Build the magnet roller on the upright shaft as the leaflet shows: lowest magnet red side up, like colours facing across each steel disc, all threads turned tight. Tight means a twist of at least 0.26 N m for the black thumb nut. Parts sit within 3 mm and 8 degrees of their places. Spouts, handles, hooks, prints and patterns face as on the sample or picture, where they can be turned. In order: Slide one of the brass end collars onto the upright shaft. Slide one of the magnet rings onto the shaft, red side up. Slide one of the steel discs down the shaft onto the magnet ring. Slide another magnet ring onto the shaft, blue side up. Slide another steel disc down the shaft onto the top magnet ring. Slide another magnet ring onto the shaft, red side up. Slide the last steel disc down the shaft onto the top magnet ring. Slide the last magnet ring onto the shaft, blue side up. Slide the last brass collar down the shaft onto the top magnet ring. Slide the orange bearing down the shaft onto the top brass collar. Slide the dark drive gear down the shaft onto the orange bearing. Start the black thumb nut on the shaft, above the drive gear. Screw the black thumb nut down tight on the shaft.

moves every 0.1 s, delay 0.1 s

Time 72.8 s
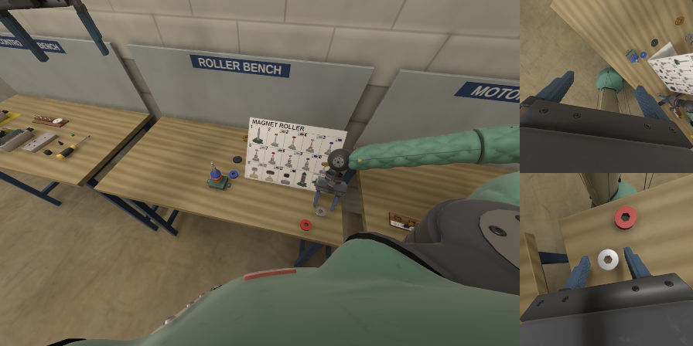C553 R567673335485585450404500529062e674561321 L395539365500600500595500531110e321504263 E482553

R500519499e489506517
R500515499500500500500e490505515
R500511499e493505511
R500506498e494503509
Re496500507
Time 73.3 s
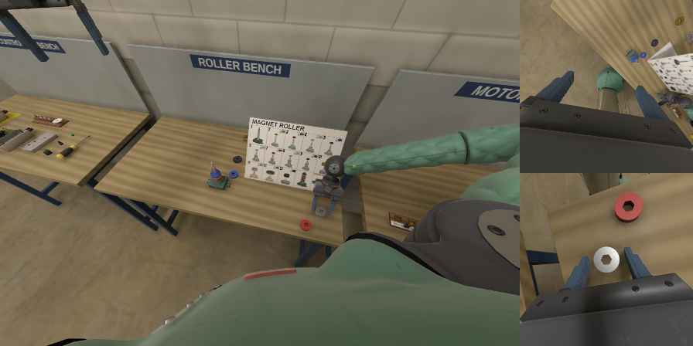C553 R567682335485585449404500528062e672562325 L395539365500600500595500531110e322504263 E482553

hold
hold
R500499499500500500460
R500499499500500500460
R499499499500500500460
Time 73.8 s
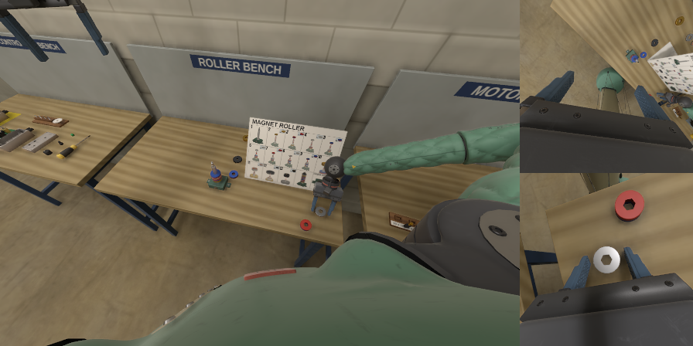C553 R567682335485585449404500529048e671562325 L395539365500600500595500531110e322504263 E482553

R499498499500500500490
R499498498500500500490
R500499498500500500490
hold
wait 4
R496492500
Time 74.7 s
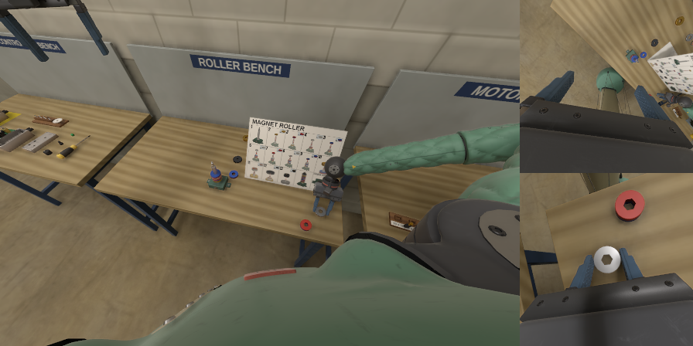C553 R567682335485585449404500528047e672562325 L395539365500600500595500531110e322504263 E482553

R492486501500501500500
R485481503500502500500
R477477506500503500500
R467474509500503500500
R460473512500503500500
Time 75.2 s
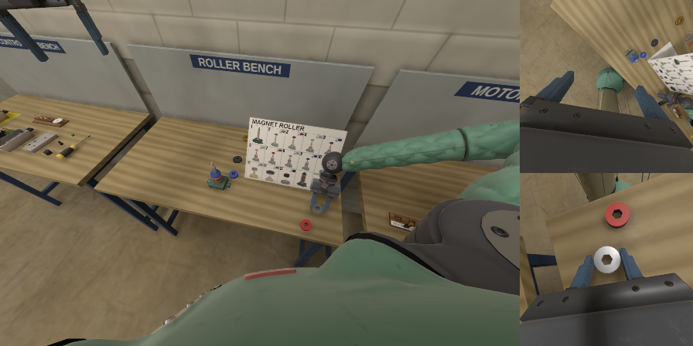C553 R560674337483585450405500532047e669562329 L395539365500600500595500531110e321504263 E482553

R455473514500504500500
R453475514500504500500
R453476513500504500500e472499537
R453476513500504500500e467497539
R452476513500504501500
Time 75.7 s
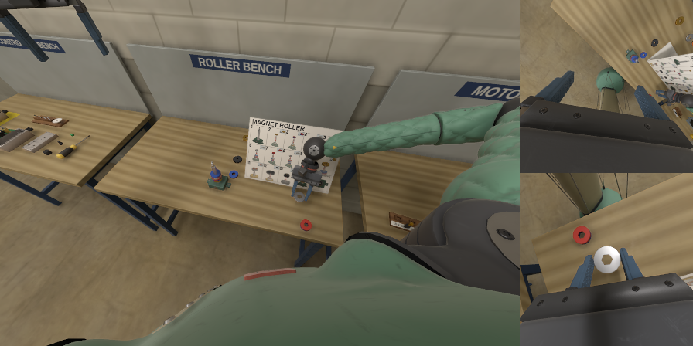C553 R536661345480585451408501538047e657561346 L395539365500600500595500531110e322504263 E482553

R451478514501504501500
R452479514500504500500
R452479514500504500500e462499534
R451479514500505500500e461496533
R452480514501505500500e459497531
